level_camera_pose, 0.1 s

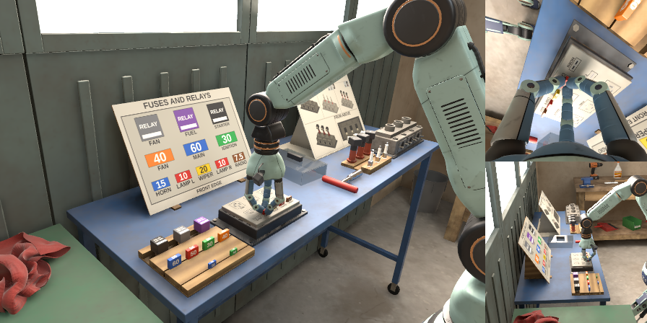R 75 448 792, 4 100 -3, -72 5 70, 0, tips 0 -10 145, 5 5 144, -5 5 144. Base. Camera 507, 2 38 92, 100 -4 0
R519612448504600497428505570000t500500500i500500500m500500500 B500500500

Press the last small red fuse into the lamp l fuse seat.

R519614448504600497428505570021t500522485i476484479m524484478
